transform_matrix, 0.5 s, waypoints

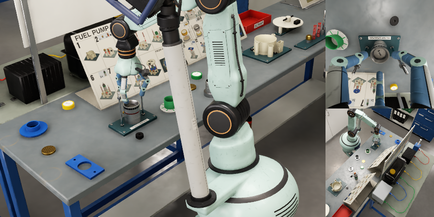R 317 95 120, 1 1 -100, 50 87 1, 63, tips 0 -39 146, 34 20 146, -34 19 146. Base. Camera -821 972 910, 64 -57 -51, -69 -72 -5
matrix: -0.866 0.499 0.011 0.317 0.499 0.866 0.009 0.095 -0.005 0.013 -1.000 0.120; gripper: 0.063; thumb: 0.000 -0.039 0.146; index: 0.034 0.020 0.146; middle: -0.034 0.019 0.146
base: 0.000 0.000 0.000

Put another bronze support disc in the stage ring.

matrix: -0.867 0.499 0.008 0.324 0.499 0.867 0.008 0.122 -0.003 0.011 -1.000 0.189; thumb: 0.000 -0.040 0.146; index: 0.033 0.019 0.146
